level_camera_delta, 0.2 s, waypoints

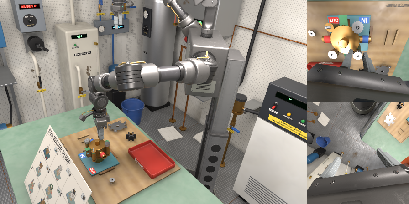R -197 365 1560, 0 100 0, -9 0 -100, 110. L -214 774 958, 0 100 -1, -40 1 92, 30. Base. Camera 909, 3 51 86, 100 -7 0

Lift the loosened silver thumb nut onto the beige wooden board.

R500501500500500500500 L500500500500564500500 B500500500
